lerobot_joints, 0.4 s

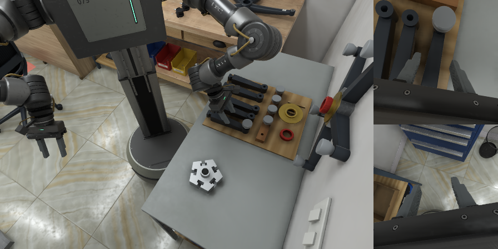R joints 101 29 -147 144 -70 -63 38, 412 -335 173, 55 -13 -82, -23 -97 0, 56. L joints 86 25 -144 128 -78 -50 71, 382 365 79, 33 37 -87, 73 -68 -1, 54. Torso joints 915. Camera 896 90 884, -54 9 -83, 25 97 -7
{"right_j1.pos": 100.9, "right_j2.pos": 29.4, "right_j3.pos": -147.0, "right_j4.pos": 143.8, "right_j5.pos": -70.2, "right_j6.pos": -62.8, "right_j7.pos": 37.8, "right_grip.pos": 51, "left_j1.pos": 85.9, "left_j2.pos": 25.2, "left_j3.pos": -143.7, "left_j4.pos": 128.4, "left_j5.pos": -77.6, "left_j6.pos": -49.7, "left_j7.pos": 70.7, "left_grip.pos": 49, "t1.pos": 914.6}

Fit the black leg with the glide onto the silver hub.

{"right_j1.pos": 100.8, "right_j2.pos": 30.3, "right_j3.pos": -146.5, "right_j4.pos": 143.7, "right_j5.pos": -70.0, "right_j6.pos": -62.8, "right_j7.pos": 36.7, "right_grip.pos": 51, "left_j1.pos": 77.7, "left_j2.pos": 33.3, "left_j3.pos": -134.7, "left_j4.pos": 121.0, "left_j5.pos": -70.1, "left_j6.pos": -51.3, "left_j7.pos": 51.6, "left_grip.pos": 49, "t1.pos": 914.3}
